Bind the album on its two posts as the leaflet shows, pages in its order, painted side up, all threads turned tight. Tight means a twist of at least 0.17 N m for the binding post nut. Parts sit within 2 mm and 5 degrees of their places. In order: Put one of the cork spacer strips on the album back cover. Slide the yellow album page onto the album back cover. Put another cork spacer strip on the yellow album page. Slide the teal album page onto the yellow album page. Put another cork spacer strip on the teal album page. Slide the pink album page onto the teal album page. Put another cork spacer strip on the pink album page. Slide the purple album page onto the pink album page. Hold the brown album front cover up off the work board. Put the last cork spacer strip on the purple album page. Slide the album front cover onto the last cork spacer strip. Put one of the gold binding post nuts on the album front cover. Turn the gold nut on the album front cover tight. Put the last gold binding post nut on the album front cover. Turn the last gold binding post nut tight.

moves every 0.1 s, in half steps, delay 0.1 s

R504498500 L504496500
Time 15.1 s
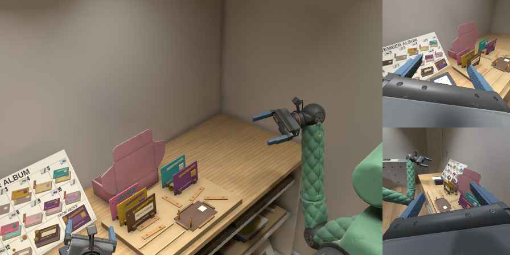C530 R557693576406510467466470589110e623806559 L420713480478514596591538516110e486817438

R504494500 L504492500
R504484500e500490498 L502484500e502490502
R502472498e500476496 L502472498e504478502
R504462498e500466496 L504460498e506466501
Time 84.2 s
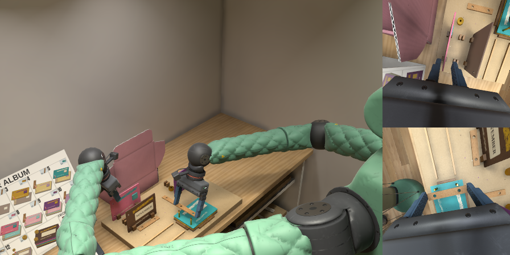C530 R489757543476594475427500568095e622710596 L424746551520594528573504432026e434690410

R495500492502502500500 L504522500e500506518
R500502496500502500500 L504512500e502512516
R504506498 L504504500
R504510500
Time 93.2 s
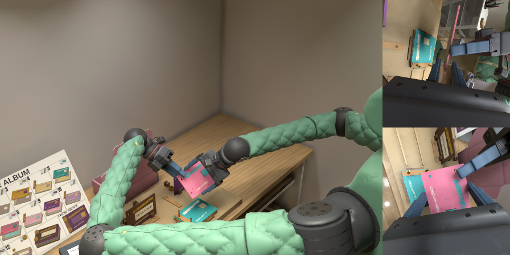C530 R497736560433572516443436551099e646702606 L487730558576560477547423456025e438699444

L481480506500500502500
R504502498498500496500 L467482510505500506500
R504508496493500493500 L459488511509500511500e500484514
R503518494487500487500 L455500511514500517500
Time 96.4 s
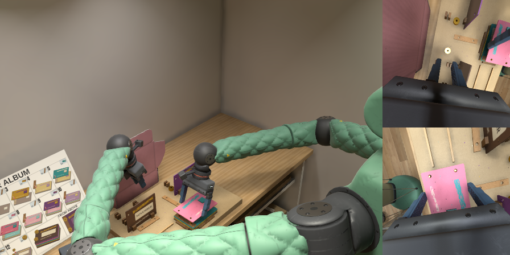C530 R495761550477594475426500568099e629708599 L446744568523594526574500432025e435693426

R504508500
hold
R504502500500498500500
hold
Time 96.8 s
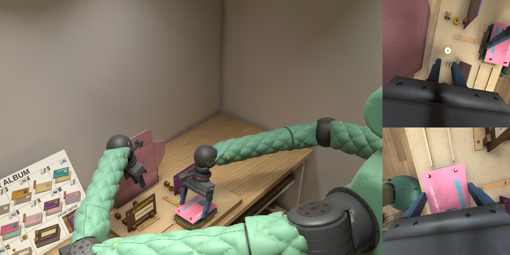C530 R495763550476594475426499568099e629709599 L446744568523594526574500432025e435693426

R502498498
hold
hold
R504486500
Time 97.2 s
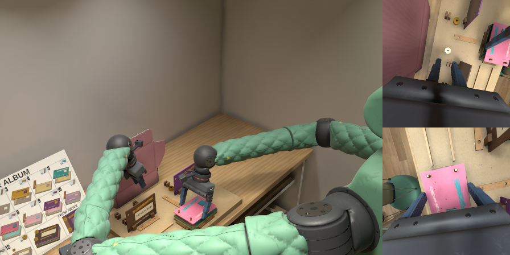C530 R495764550477594475426500567099e629709599 L446744568523594526574500432025e435693426

R504476500
R502470500
R504470500
R509478505
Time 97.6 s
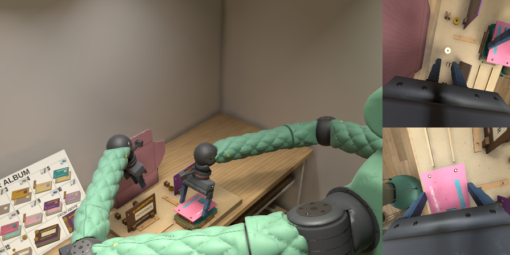C530 R495760550477594475426499567099e629708600 L446744568523594526574500432025e435693426

R513488511
R518494514
R518496514
R511496507502500500500
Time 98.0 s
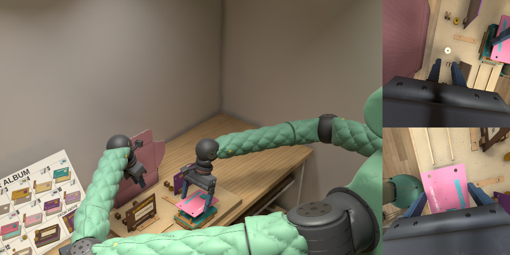C530 R497757552477594475426499567099e631706601 L446744568523594526574500432025e435693426

hold
R502498498
R504498500
hold
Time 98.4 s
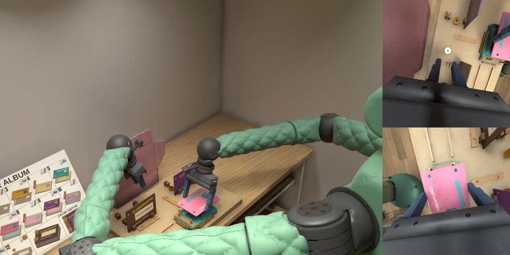C530 R498757553477594476426499567099e632706601 L446744568523594526574500432025e435693426

hold
hold
hold
hold
R495498492502502498500
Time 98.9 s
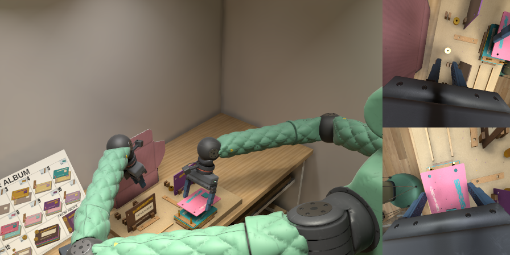C530 R498757553477594476426499567099e633706601 L446744568523594526574500432025e435693426

R488500485504502496500
R488502483506502495500
R492500485
R497500492502500500500
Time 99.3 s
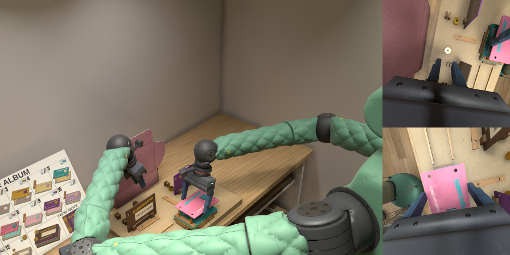C530 R496758551479595478427500568099e628705600 L446744568523594526574500432025e435693426

R500502496502500500500
R502506498
R502510498
R502512500
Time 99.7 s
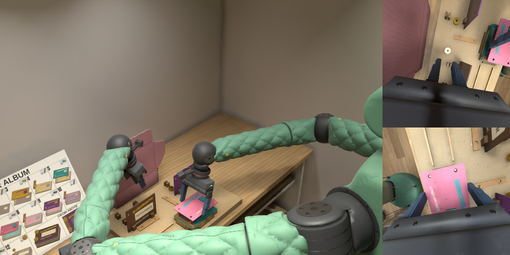C530 R495759550480596480427499568099e627705600 L446744568523594526574500432025e435693427

R502512500
R502512498
R504510498
R504504500
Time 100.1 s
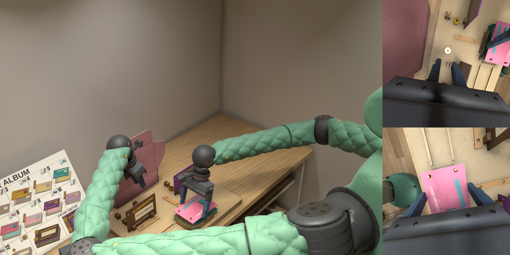C530 R495763550480596480427499568099e627707599 L446744568523594526574500432025e435693426

hold
hold
R502504498
R504510498500498500500
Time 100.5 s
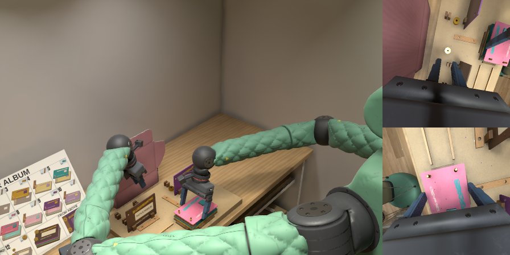C530 R495764550480596480427499568099e627707599 L446744568523594526574500432025e435693426

R504510500
R502506500
hold
hold
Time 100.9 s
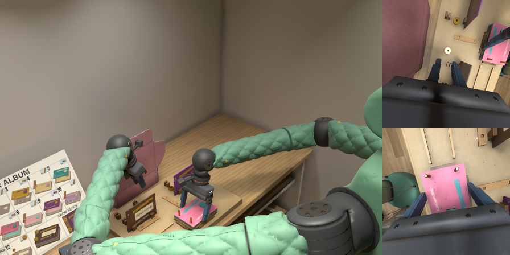C530 R495766550480596479426499567099e627708599 L446744568523594526574500432025e435693426

R504498500500500500511
hold
hold
R502496498
hold
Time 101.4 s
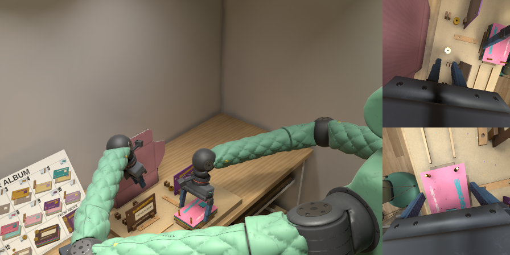C530 R495766550480596479426499567110e627708599 L446744568523594526574500432025e435693426

hold
R502496500
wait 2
R502482500
R502468500500504500500
R500460502500510502500
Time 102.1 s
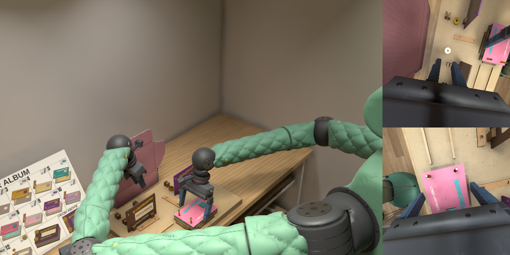C530 R495764550480596480426499568110e627708599 L446744568523594526574500432025e435693426

R496462504500514502460
R491468511500522500460
R489480513500528500460
R488490515500532502460
